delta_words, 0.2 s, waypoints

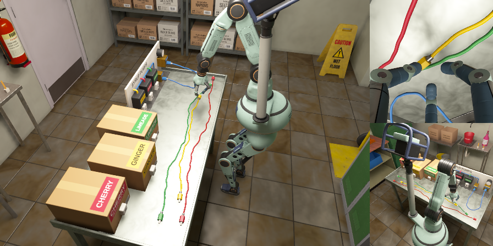R 89 1079 1423, -6 99 11, -100 -6 -2, 34, tips 0 -25 147, 22 12 147, -22 12 146. Base. Camera 1154, 0 69 72, 100 0 0

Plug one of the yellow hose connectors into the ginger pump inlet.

R right 2 down 21 near 2 cw 8 open 1t500500500i500500500m500500501 B500500500
